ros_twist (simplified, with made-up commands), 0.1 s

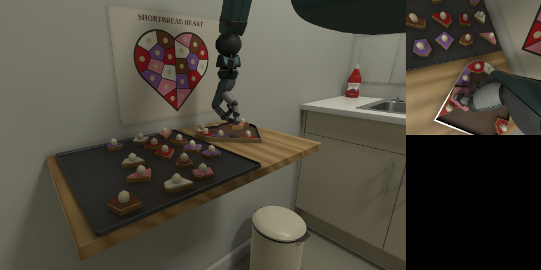R 464 -184 57, -55 -24 -80, 73 32 -60, 0, tips 47 35 121, 20 45 119, 5 40 64. Base. Camera 26 406 234, 68 -68 -30, -71 -71 -1

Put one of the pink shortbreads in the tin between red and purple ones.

twist: {linear: {x: 0.000, y: -0.005, z: -0.019}, angular: {x: 0.00, y: 0.00, z: -0.34}}
gripper: {position: 0.000}
thumb: {thumb_x: 0.000, thumb_y: 0.000, thumb_z: 0.000}
index: {index_x: 0.000, index_y: 0.000, index_z: 0.000}
middle: {middle_x: 0.000, middle_y: 0.000, middle_z: 0.000}
cmd_vel: {linear: {x: 0.000, y: 0.000}, angular: {z: 0.00}}
